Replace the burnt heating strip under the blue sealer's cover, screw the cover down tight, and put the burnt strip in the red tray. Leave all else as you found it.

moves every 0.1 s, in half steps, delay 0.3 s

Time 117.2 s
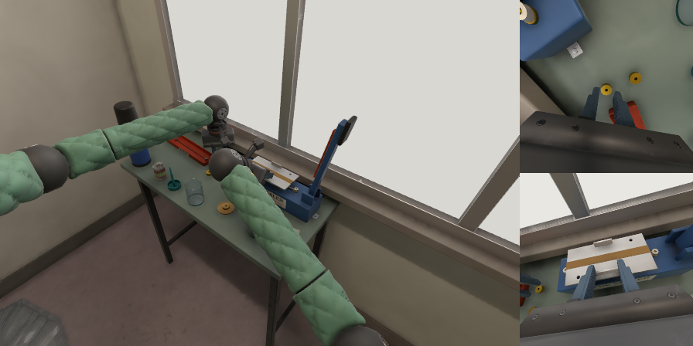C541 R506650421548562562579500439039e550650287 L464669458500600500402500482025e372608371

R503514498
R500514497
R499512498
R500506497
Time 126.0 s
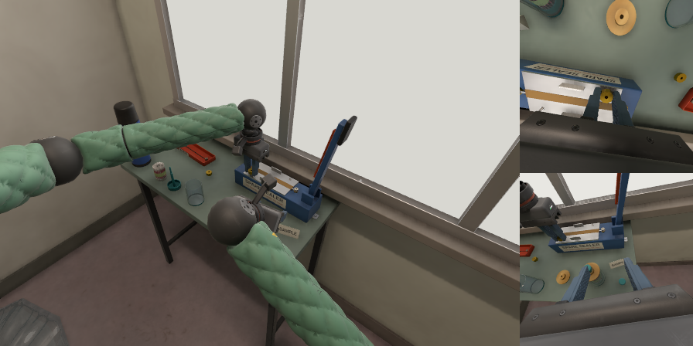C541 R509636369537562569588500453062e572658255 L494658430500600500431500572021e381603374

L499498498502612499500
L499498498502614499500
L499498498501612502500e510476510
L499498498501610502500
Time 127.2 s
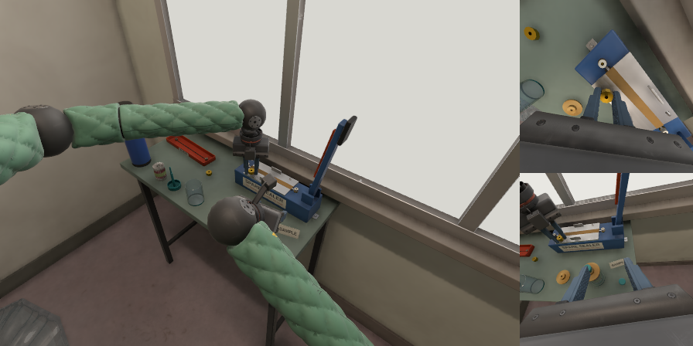C541 R509636369537562569588500453062e572658255 L494658429500600500599500484021e379587380

L499498498500566500500
L499498498500526500500
hold
hold
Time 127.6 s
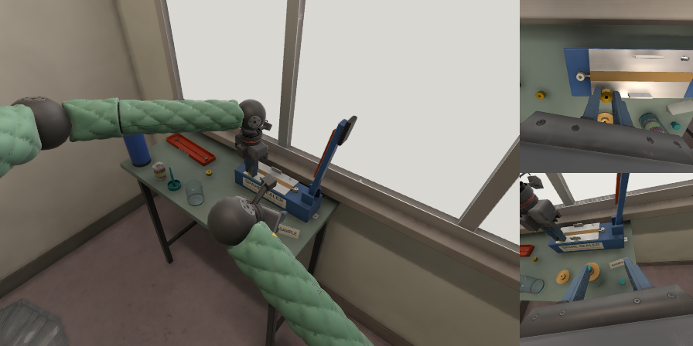C541 R509636369537562569588500453062e572658255 L494658429500600500557500418021e378583382

L499498498500494500512
L499498498500484500500
L499498498500448500500
L502496499500410500500e515516497
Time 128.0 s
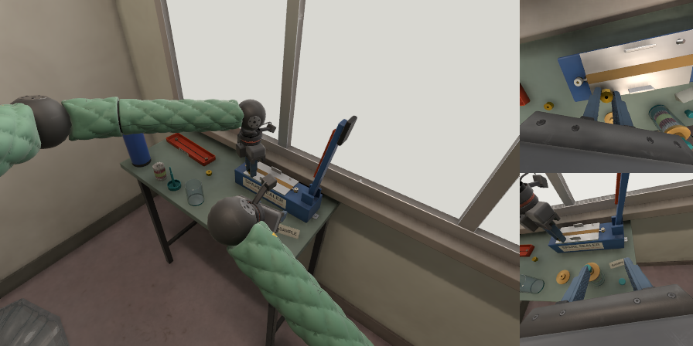C541 R509636369537562569588500453062e572658255 L494658429500600500546500411021e378583382

L503496498500390500500
L502494496500390500500
L499496496500390500500
L500496497501390502500e514522495
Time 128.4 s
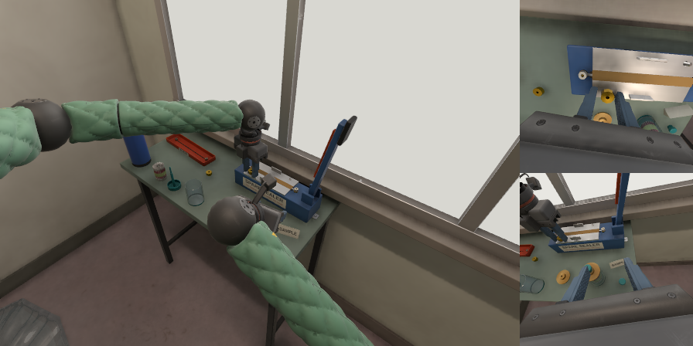C541 R509636369537562569588500453062e572658255 L494658430500600500576500435033e378584381

L502496499501388502500
L502496499500388500500
L500496497500388500500e514526493
L500498497500388500500
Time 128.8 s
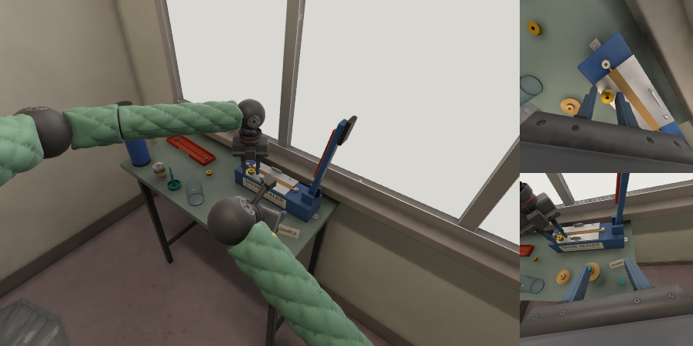C541 R509636369537562569588500453062e572658255 L494658430500600500600500501033e378589380

L500498497500388500500
L500498497500388500500e516526491
L500496497500388500500
L500496497500388500500
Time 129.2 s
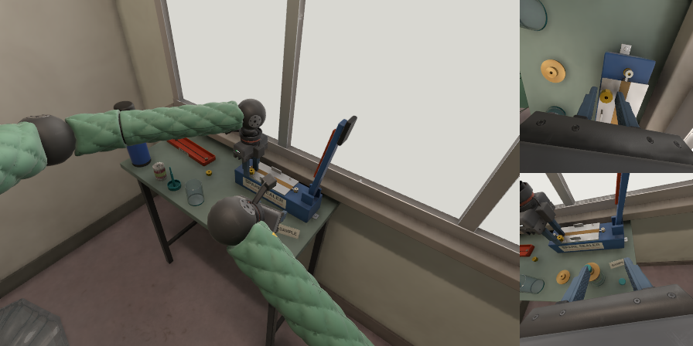C541 R509636369537562569588500453062e572658255 L494657430500600500567500575033e379593378

L500498497500388500500
L500498497500390500500e519528492
L502496499500390500500
L502496499500390500500
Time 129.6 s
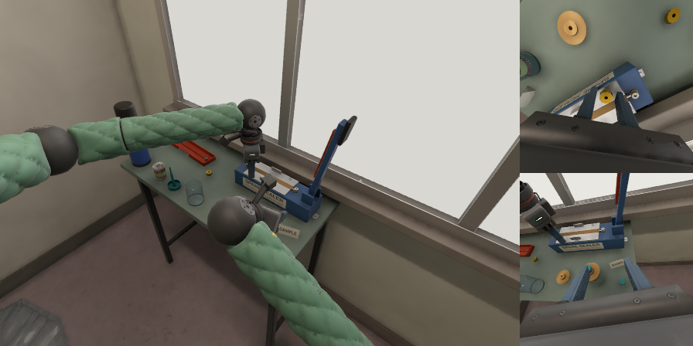C541 R509636369537562569588500453062e572658255 L494658430500600500489500599033e379599376

L500498497500386500500
L500498497500386500500e520530486
L500498497498384501500
L500496497500384500500
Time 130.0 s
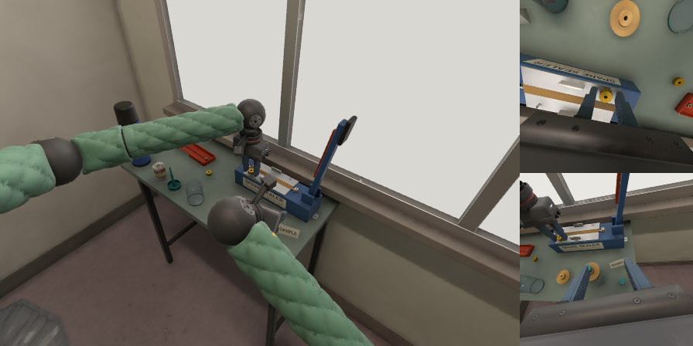C541 R509636369537562569588500453062e572658255 L494657430500600500420500559033e381605373

L500498497500384500500
L499498498501384502500e526534482
L499496498501382502500
L500496497500384500500
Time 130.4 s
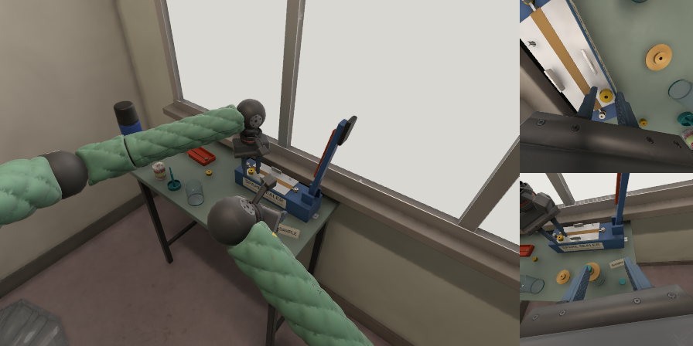C541 R509636369537562569588500453062e572658255 L494657429501600500406500467033e383613370

L502498496500384500500e531540478
L502498499500382500500
L502496499500394500500
L499496498501436502500
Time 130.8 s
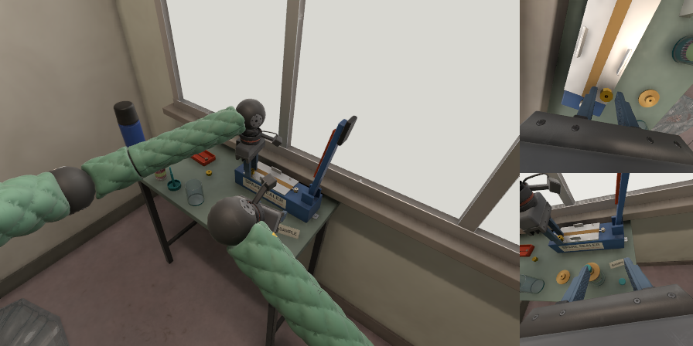C541 R509636369537562569588500453062e572658255 L494657430501600500464500407033e387621365

L500496497501478502500
hold
hold
L499498498500510500467e503488508
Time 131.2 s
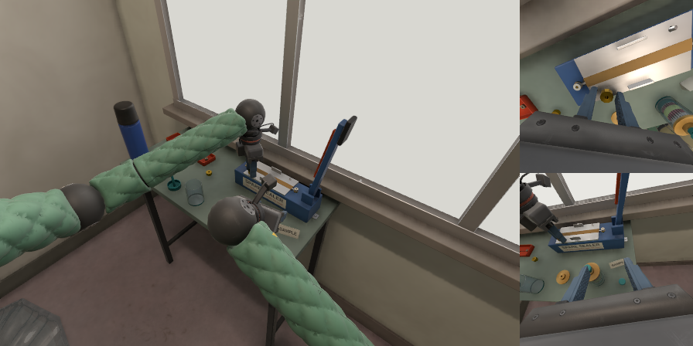C541 R509636369537562569588500453062e572658255 L494657430501600500533500406033e392629360

L500498497500524500500
L499496498500558500500
L502496499502596499500
L500496497502614499500e483456529
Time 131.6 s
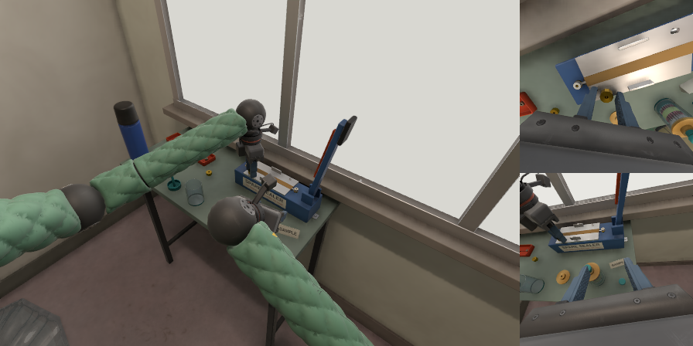C541 R509636369537562569588500453062e572658255 L494658429500600500533500405033e391628360

L500496497500618500500
L500496497500614500500
L500496497500618500500e493460525
L500496497500618500500
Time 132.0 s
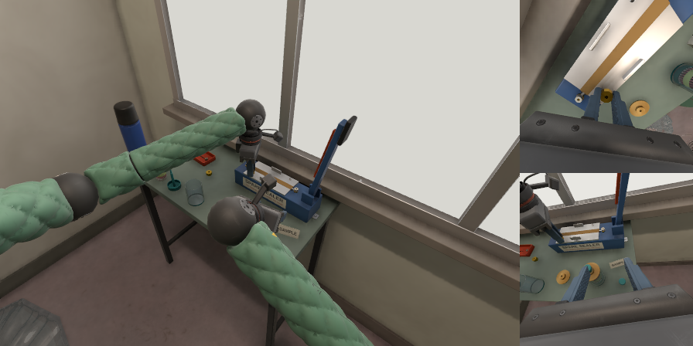C541 R509636369537562569588500453062e572658255 L494658430500600500472500404020e387622365

L500496497500618500500
L500496497500616500500e499464520
L499496496500616500500
L499496496500614500500
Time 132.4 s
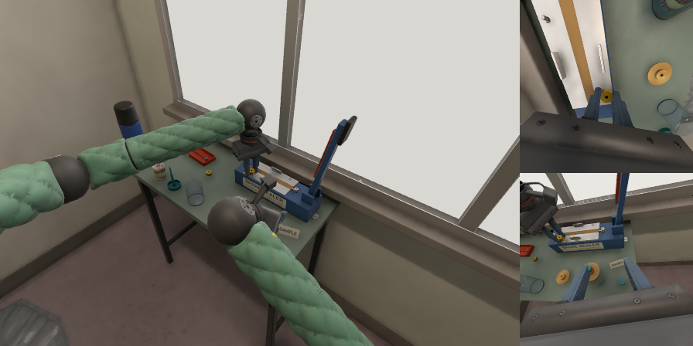C541 R509636369537562569588500453062e572658255 L494658430500600500409500460020e384613370

L498496497500610500500
L498496497500610500500e503470515
L498496497500610500500
L498496497500610500500
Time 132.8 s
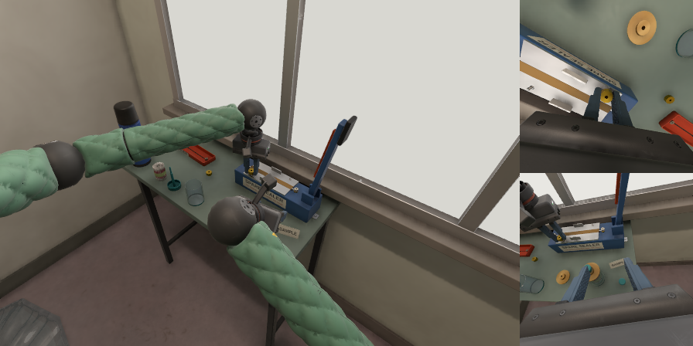C541 R509636369537562569588500453062e572658255 L494658430500600500410500543020e381606373

L498496497500612500500e506472513
L498496497500610500500
L498496497500612500500
L499496498500610500500
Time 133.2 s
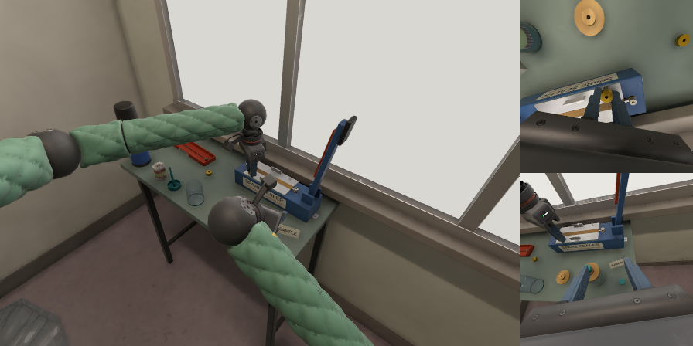C541 R509636369537562569588500453062e572658255 L495658430500600500471500596020e380600376

L497496500500610500500e508478509
L497496500500612500500
L497496500500610500500
L497496500500610500500
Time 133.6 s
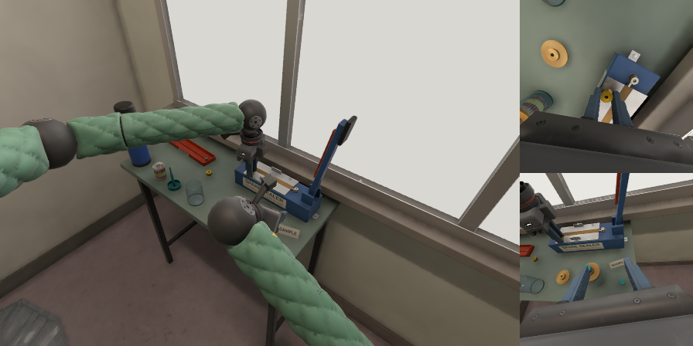C541 R509636369537562569588500453062e572658255 L495658429500600500550500587020e379594378

L499496498500612500500e510480508
L499496498500612500500
L499496498500610500500
L500496500500612500500e512484506
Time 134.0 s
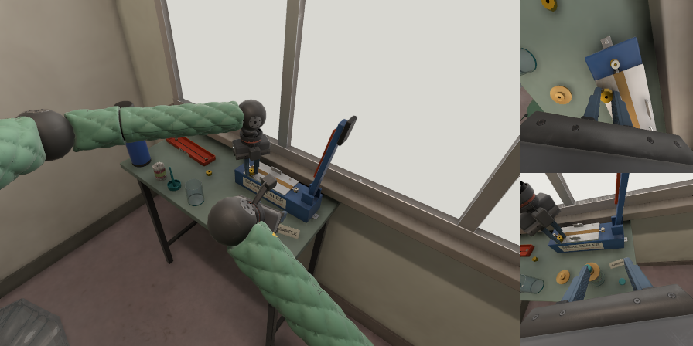C541 R509636369537562569588500453062e572658255 L494658429500600500598500521020e379589380

L500496500500612500500
L500496500500598500500
L500496500500558500500
hold
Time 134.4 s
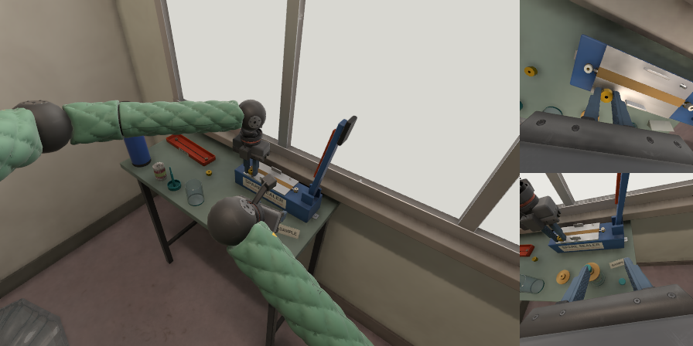C541 R509636369537562569588500453062e572658255 L494658429500600500581500442020e379584381

hold
L499496498500500500514
L499496498500496500500
L502496499500484500500
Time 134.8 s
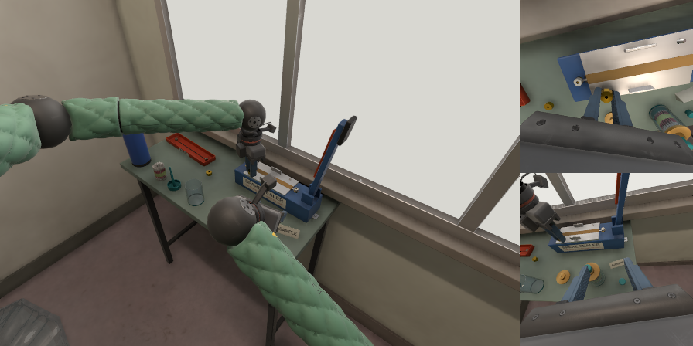C541 R509636369537562569588500453062e572658255 L494658429500600500546500411020e379583382

L502496499500448500500e513510498
L500496497500410500500
L500496497500394500500
L502498496500390500500e514522495
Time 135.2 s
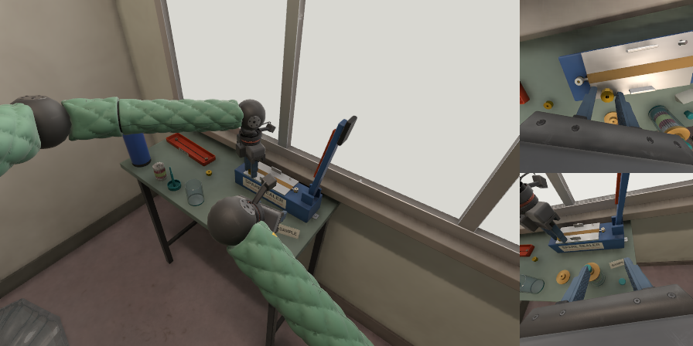C541 R509636369537562569588500453062e572658255 L494658430500600500548500412034e378583382

L500498497500388500500
L500496497501388502500
L500496497501388502500
L503496498500388500500e515524494
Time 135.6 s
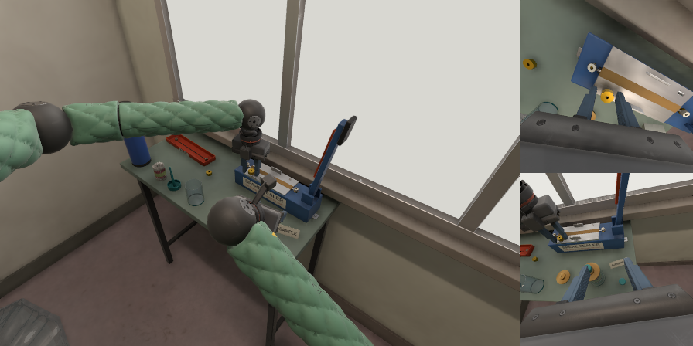C541 R509636369537562569588500453062e572658255 L494658430500600500595499469034e378586381

L500498497500390500500
L502496499500390500500
L500496497500390500500
L500498497501390502500e517524493
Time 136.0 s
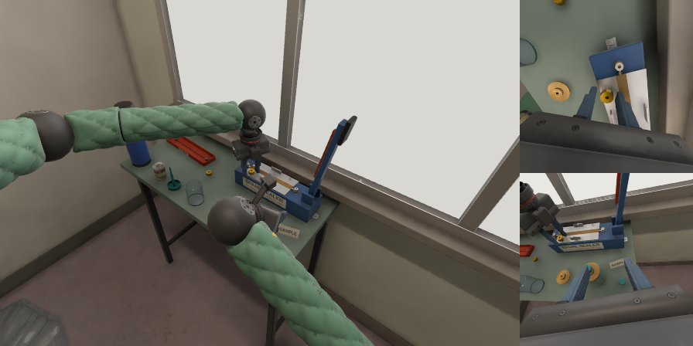C541 R509636369537562569588500453062e572658255 L494658429500600500586500550034e379591379

L500498497500390500500
L499498498500388500500
L499498498500390500500
L500496497500390500500e519526492
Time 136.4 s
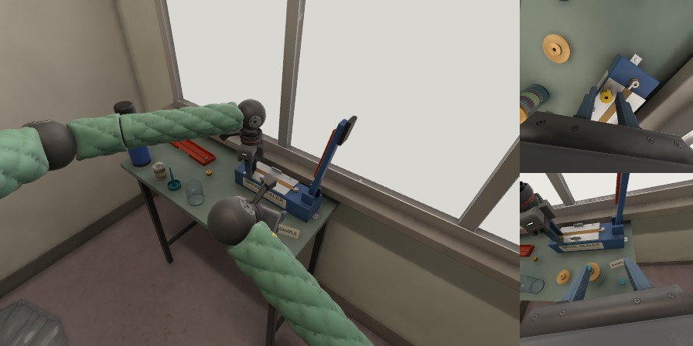C541 R509636369537562569588500453062e572658255 L494658429500600500522500598034e379596377

L500496497500390500500
L502496499500390500500
L500498497500390500500
L500496497500386500500e522532487
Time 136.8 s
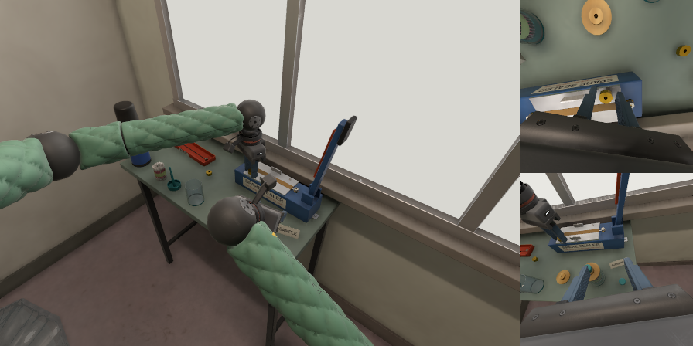C541 R509636369537562569588500453062e572658255 L494658430500600500442500581034e380602375

L500498497500382500500
L502496499500382500500
L500498497500382500500e526534485
L500498497500384500500
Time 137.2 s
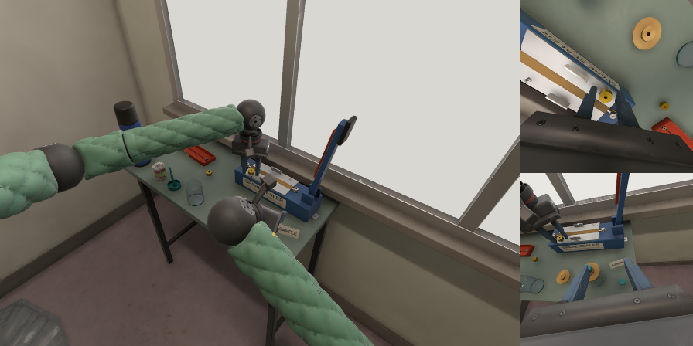C541 R509636369537562569588500453062e572658255 L494658429500600500401500512034e381608372

L499496498500384500500
L500498497500386500500e531536481
L502496496501384502500
L500496497501384502500
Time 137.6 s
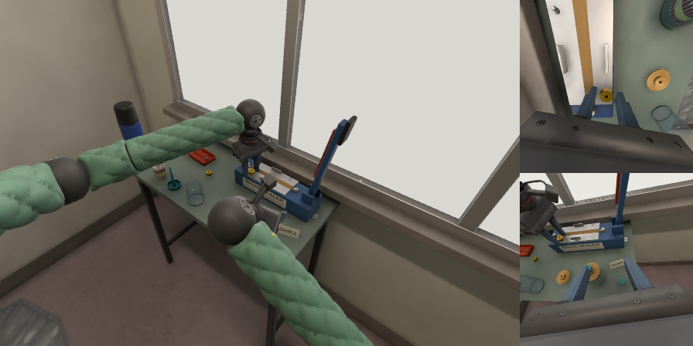C541 R509636369537562569588500453062e572658255 L494658430501600500428500431034e384616368

L500498497500394500500e536536478
L500498500500436500500
L500498497500478500500
hold
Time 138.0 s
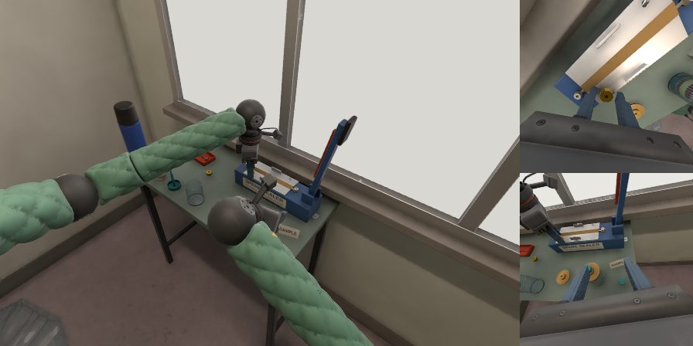C541 R509636369537562569588500453062e572658255 L494658429500600500506500400034e389625363

hold
L500496500501510502466
L500496500501524502500
L500496497500558500500
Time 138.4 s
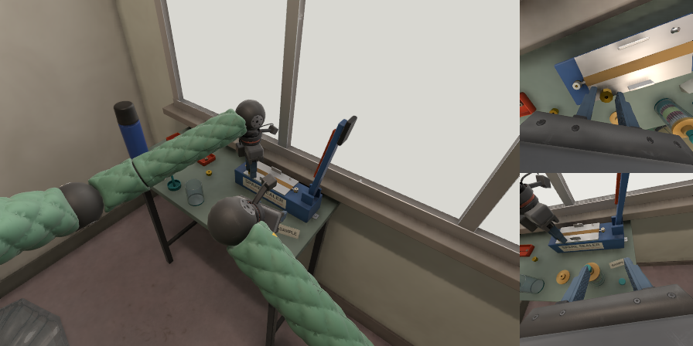C541 R509636369537562569588500453062e572658255 L494658429501600500534500406034e391628361

L500496497500594500500e487462526
L499496498500614500500
L499496498500616500500
L500496497500618500500e491458526
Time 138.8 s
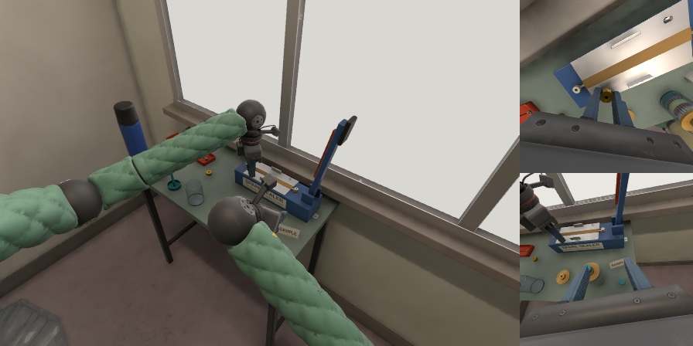C541 R509636369537562569588500453062e572658255 L494658429500600500513500401021e390626362

L500496497500616500500
L500496497500614500500
L500496497500616500500
L500496497500616500500e499462520
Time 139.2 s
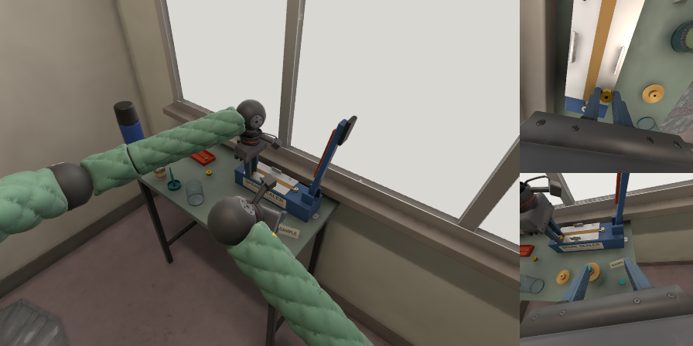C541 R509636369537562569588500453062e572658255 L494658430500600500433500426021e385617368

L499496498500618500500
L499496498500616500500
L498496497500616500500
L498496497500612500500e503470515
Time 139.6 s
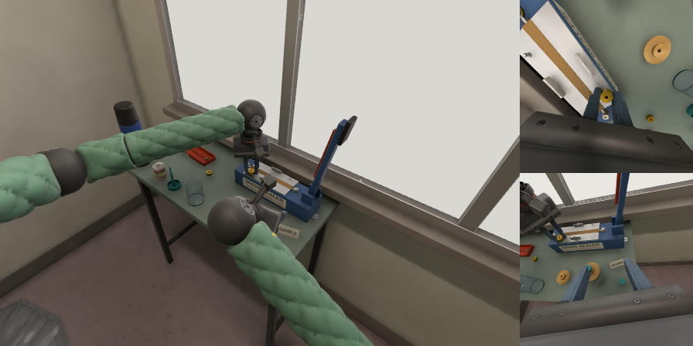C541 R509636369537562569588500453062e572658255 L494658430500600500400500502021e382609372

L498496497500612500500
L499496498500612500500
L499496498500610500500
L499496498500610500500e508474511
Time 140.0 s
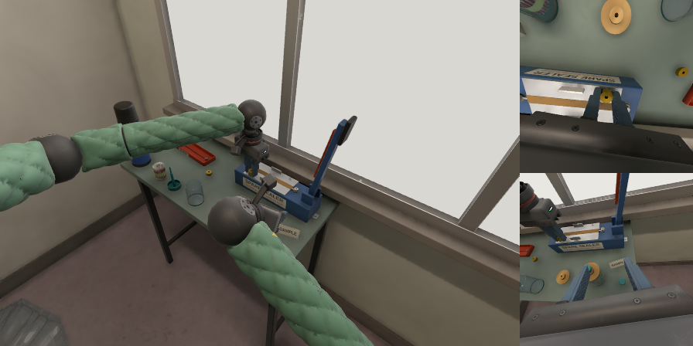C541 R509636369537562569588500453062e572658255 L494658430500600500436500577021e380602375

L499496498500610500500
L499496498501608502500
L499496498501610502500
L499496498500612500500e508476509
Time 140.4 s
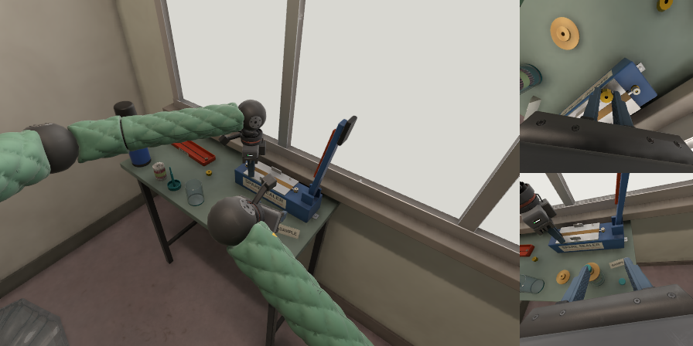C541 R509636369537562569588500453062e572658255 L495658429500600500515500599021e379596377

L499496498500610500500
L499496498500608500500
L499496498502612499500
L499496498502610499500e510482508
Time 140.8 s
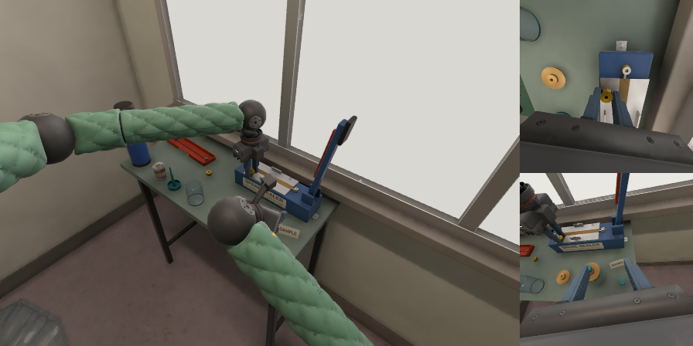C541 R509636369537562569588500453062e572658255 L494658429500600500583500556021e379591379

L499496498502610499500
L499496498502612499500
L499496498500610500500
L499496498500598500500e513488505
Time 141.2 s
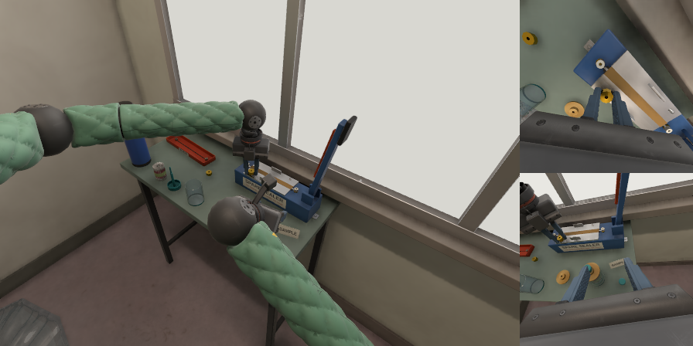C541 R509636369537562569588500453062e572658255 L494658429500600500598500478021e379586381

L499496498500554500500
L499496498500518500500
hold
hold
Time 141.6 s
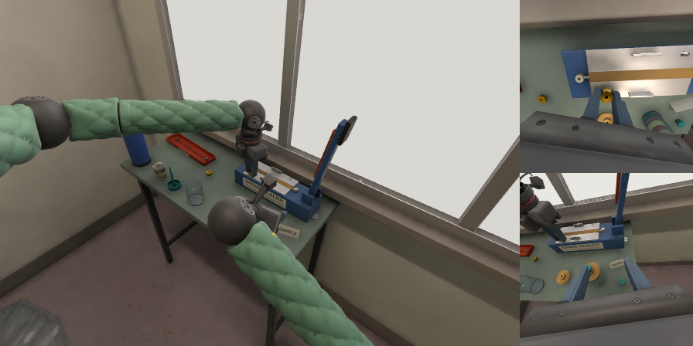C541 R509636369537562569588500453062e572658255 L494658429501600500553500415021e378583382

L499496498500494500512
L499496498500484500500
L499496498500448500500
L500496497500410500500
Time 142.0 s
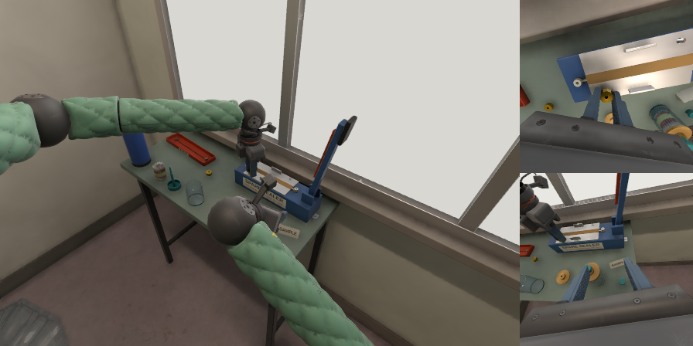C541 R509636369537562569588500453062e572658255 L494658429501600500546500411021e378582382

L502498496500392500500e515520497
L503496498500388500500
L502496499500388500500
L500496497500390500500
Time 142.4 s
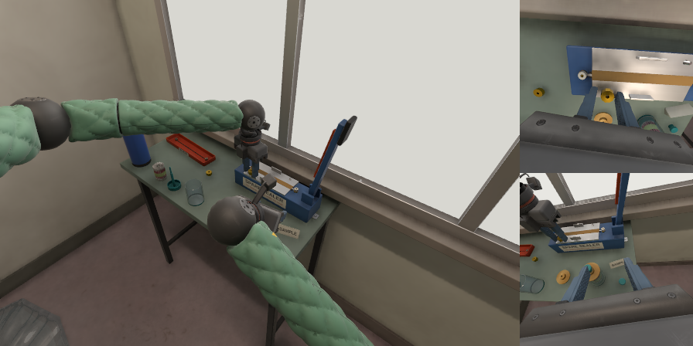C541 R509636369537562569588500453062e572658255 L494658430500600500575500434033e378584381

L500498497500388500500e515524494
L500496497500390500500
L500498497500388500500
L500498497500388500500
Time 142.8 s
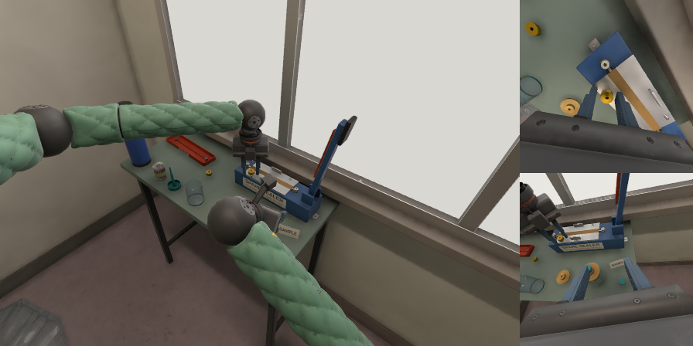C541 R509636369537562569588500453062e572658255 L494658430500600500599500511033e378588380

L500496497498390501500e518522495
L500496497498388501500
L502496499501388502500
L500500497501390502500
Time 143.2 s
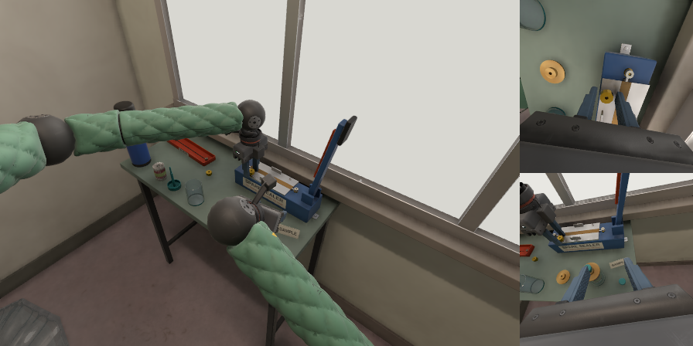C541 R509636369537562569588500453062e572658255 L494658430501600500559499580033e378593378

L499496498500388500500e516528491
L500496497500388500500
L500498497500388500500
L502498499500388500500
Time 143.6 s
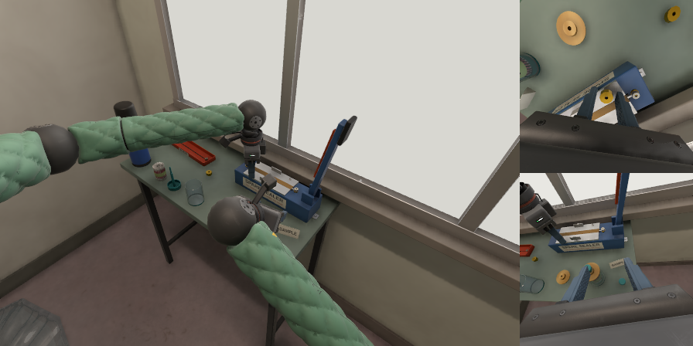C541 R509636369537562569588500453062e572658255 L494658429500600500480500598033e380598376

L500496497500390500500e519528489
L500496497500386500500
L499496498501386502500
L500498497501382502500e523534484
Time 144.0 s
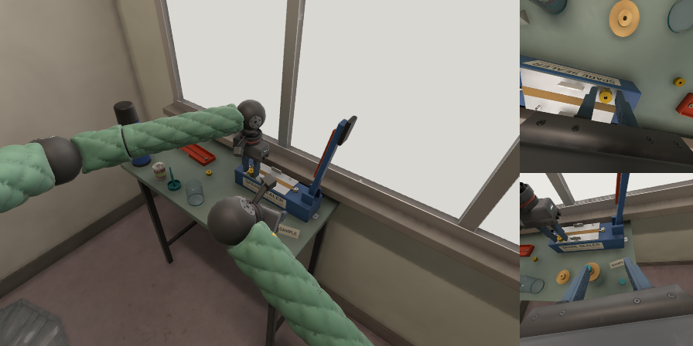C541 R509636369537562569588500453062e572658255 L494658430500600500414500552033e381605374

L502498499500384500500
L502496499500384500500
L500498497500384500500e525536480
L500498497501382502500
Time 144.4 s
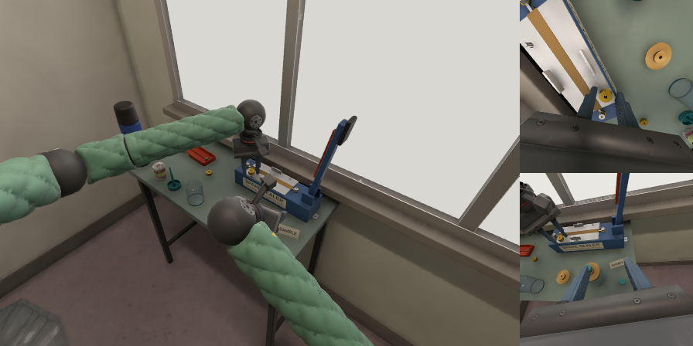C541 R509636369537562569588500453062e572658255 L494658429500600500405500469033e383611371

L500498497501382502500
L500498497500384500500e532540476
L500496497502396499500
L500496497501436502500
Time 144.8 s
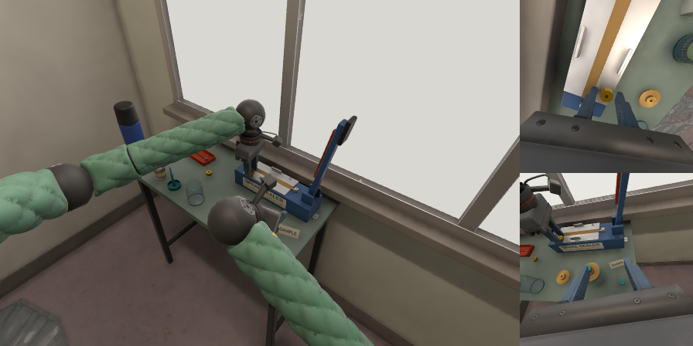C541 R509636369537562569588500453062e572658255 L494658430500600500463500407033e386619366

L500498497501476502500
hold
hold
L499496498500510500467
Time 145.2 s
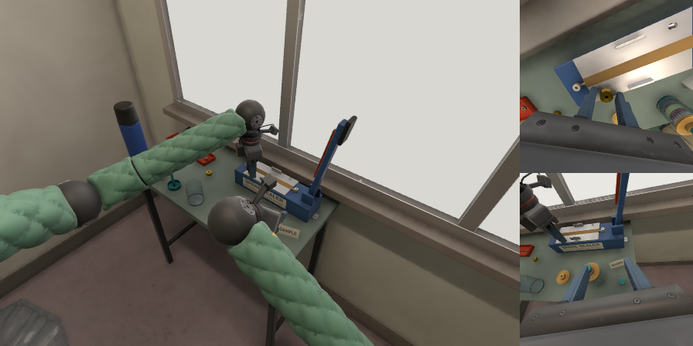C541 R509636369537562569588500453062e572658255 L494658429500600500532500405033e390627361

L499496498500524500500
L500496497500558500500e494474519
L500496497500596500500
L499496498500614500500
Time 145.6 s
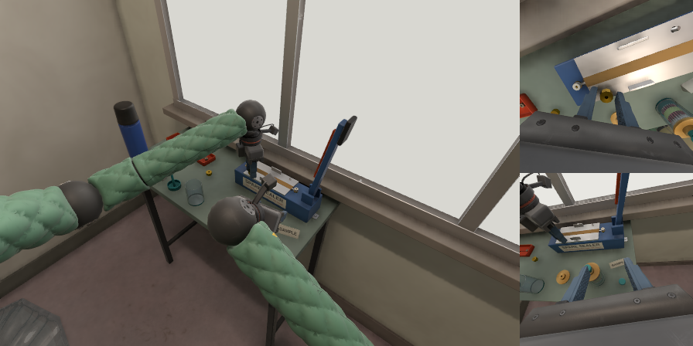C541 R509636369537562569588500453062e572658255 L494658429500600500531500405033e390627361

L499496498500616500500e489458527
L500496497500618500500
L500496497500616500500
L500496497500616500500e498462521
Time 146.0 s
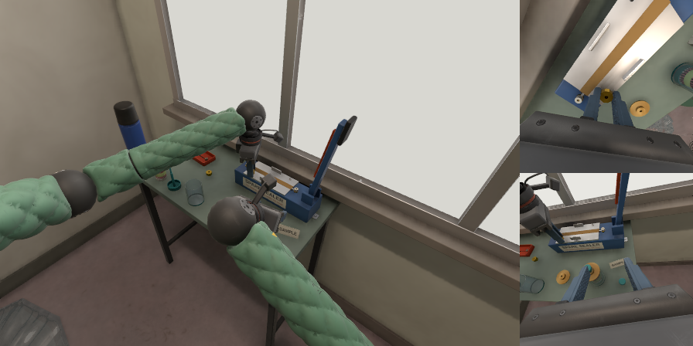C541 R509636369537562569588500453062e572658255 L494658430500600500471500404021e387621365

L500496497500616500500
L499496498500614500500
L499496498500614500500e500466517
L499496498500614500500
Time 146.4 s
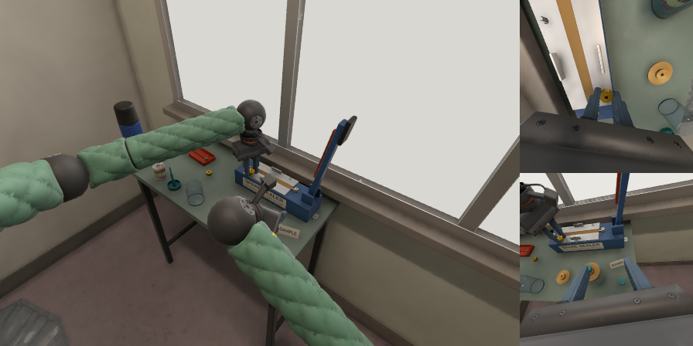C541 R509636369537562569588500453062e572658255 L494658430500600500408500461021e383612370

L498496497500616500500
L498496497500614500500
L498496497500612500500e505470514
L499496498500612500500
